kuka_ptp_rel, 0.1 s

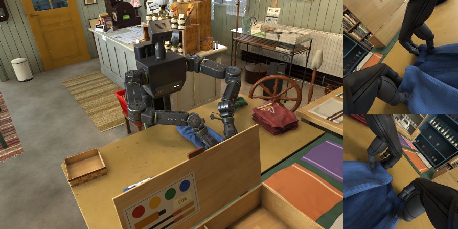R joints 79 27 -91 81 58 -53 41, 626 -53 14, 0 0 -100, 92 40 0, 11, tips 10 22 104, 18 45 105, 4 46 105, -11 48 102, -23 75 91. L joints 83 27 -97 82 61 -49 43, 625 55 15, 0 0 -100, -91 40 0, 10, tips 12 -24 104, 18 -47 106, 3 -47 106, -10 -47 102, -24 -48 92. Torso joints 625. Base. Camera 1448 -716 888, -75 41 -52, 51 85 -8

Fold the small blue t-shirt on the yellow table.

R: PTP_REL {A1 0.04, A2 0.31, A3 -0.06, A4 0.50, A5 -0.10, A6 -0.07, A7 0.23}
R: GRIP(2.8)
R: SET_thumb({thumb_x -0.4, thumb_y 1.3, thumb_z -0.1})
R: SET_index({index_x 0.1, index_y -1.2, index_z -0.2})
R: SET_middle({middle_x 0.0, middle_y -2.5, middle_z 0.0})
R: SET_ring({ring_x 0.0, ring_y -1.6, ring_z 0.0})
L: PTP_REL {A1 0.12, A2 0.23, A3 -0.24, A4 0.52, A5 -0.19, A6 0.02, A7 0.44}
L: GRIP(0.0)
L: SET_thumb({thumb_x 0.1, thumb_y -1.5, thumb_z -0.3})
L: SET_index({index_x 0.0, index_y 1.4, index_z -0.3})
L: SET_middle({middle_x -0.1, middle_y 2.0, middle_z -0.3})
L: SET_ring({ring_x 0.0, ring_y 1.5, ring_z 0.1})
L: SET_little({little_x 0.5, little_y 2.1, little_z 0.0})
